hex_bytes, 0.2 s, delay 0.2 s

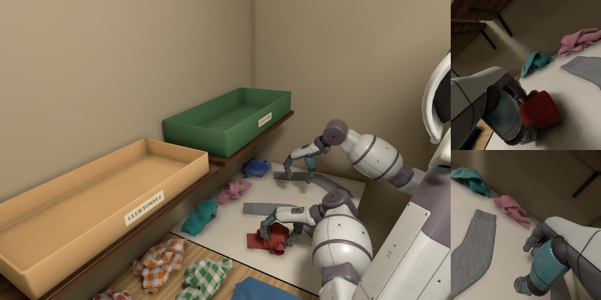R 285 631 1082, -3 100 1, -84 -3 54, 60, tips 21 18 153, 30 98 155, 5 98 154. L 147 704 799, -35 93 9, 91 36 -23, 51, tips 21 -20 153, 30 -92 155, 6 -92 155. Base. Camera 1518, -2 41 91, 100 5 0

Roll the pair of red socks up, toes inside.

8008008008008008007FE8008008008008008008008008007FE7FB803800800800AF48017D8800800821800800822800800800800
